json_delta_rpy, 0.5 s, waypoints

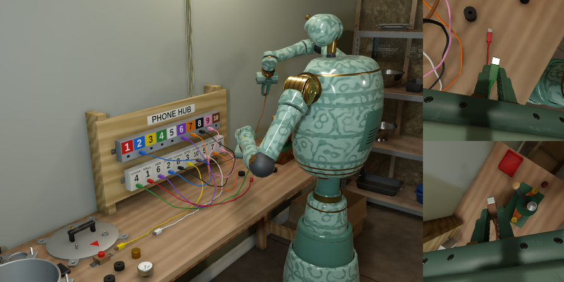R 507 -246 386, 31 -29 -91, -69 -72 0, 14. L 320 148 127, 19 -48 -86, -93 -36 -1, 14. Base. Camera -655 1543 818, 62 -72 -32, -76 -65 -2

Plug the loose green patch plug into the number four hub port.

{"right": {"position": {"x": 0.1, "y": 0.0, "z": 0.1}, "grip": 0.00}, "left": {"position": {"x": 70.2, "y": 147.4, "z": 119.7}, "rotation": {"roll": -1.5, "pitch": -0.5, "yaw": 31.9}, "grip": 0.00}, "base": {"forward": -0.1, "left": -0.1, "turn_left": 0.0}}
